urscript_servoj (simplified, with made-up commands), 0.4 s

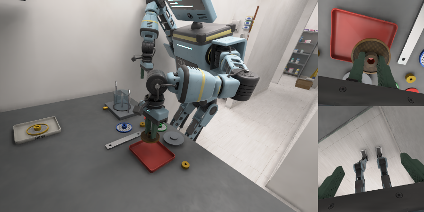R joints 160 -4 -147 122 -40 28 -115, 358 -71 118, 0 0 -100, 0 -100 0, 110. L joints 94 60 -77 82 82 -89 38, 527 440 86, 0 0 -100, 28 -96 0, 24. Torso joints 466. Base. Camera 748 882 461, -43 -78 -46, -90 42 12
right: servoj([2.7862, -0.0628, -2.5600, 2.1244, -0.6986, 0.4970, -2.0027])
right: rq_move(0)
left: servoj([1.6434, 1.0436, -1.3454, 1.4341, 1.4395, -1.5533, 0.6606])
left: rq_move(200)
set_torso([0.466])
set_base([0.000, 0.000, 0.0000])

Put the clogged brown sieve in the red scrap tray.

left: servoj([1.6032, 1.0573, -1.3473, 1.3919, 1.4307, -1.5078, 0.6068])
left: rq_move(255)
